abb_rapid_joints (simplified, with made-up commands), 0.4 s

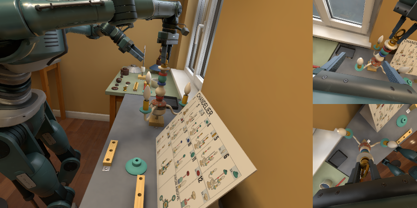R joints 104 -7 -97 38 -75 97 -87, 570 23 343, 0 -1 -100, -74 -67 1, 25. L joints 76 58 -74 136 37 -73 -114, 482 156 327, 81 -20 -56, -25 -97 -1, 110. Torso joints 465. Base. Camera 307 -727 483, 29 86 -42, 96 -26 12
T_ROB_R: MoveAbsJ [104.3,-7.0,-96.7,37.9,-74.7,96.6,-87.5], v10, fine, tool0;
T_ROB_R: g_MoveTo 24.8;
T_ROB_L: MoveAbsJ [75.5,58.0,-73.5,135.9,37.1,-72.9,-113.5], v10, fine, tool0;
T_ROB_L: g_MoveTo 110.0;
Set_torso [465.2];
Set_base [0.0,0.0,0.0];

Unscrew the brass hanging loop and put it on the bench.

T_ROB_R: MoveAbsJ [104.1,-7.1,-96.2,37.8,-75.2,96.9,-98.0], v10, fine, tool0;
T_ROB_R: g_MoveTo 0.0;
